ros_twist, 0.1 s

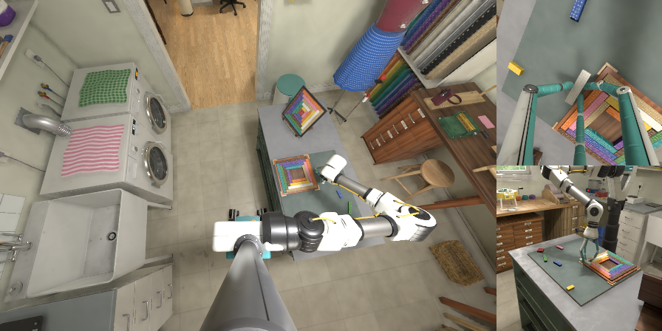R 364 -514 74, 8 -15 -99, -25 95 -17, 22, tips 0 -20 199, 13 10 198, -12 10 199. Base. Camera 29 -14 1164, 36 0 -93, -1 -100 -1

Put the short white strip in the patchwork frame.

twist: {linear: {x: 0.079, y: 0.236, z: -0.021}, angular: {x: -0.54, y: -0.05, z: -0.22}}
gripper: {position: 0.007}
thumb: {thumb_x: 0.000, thumb_y: 0.000, thumb_z: 0.000}
index: {index_x: 0.000, index_y: 0.000, index_z: 0.000}
middle: {middle_x: 0.000, middle_y: 0.000, middle_z: 0.000}
cmd_vel: {linear: {x: 0.000, y: 0.000}, angular: {z: 0.00}}
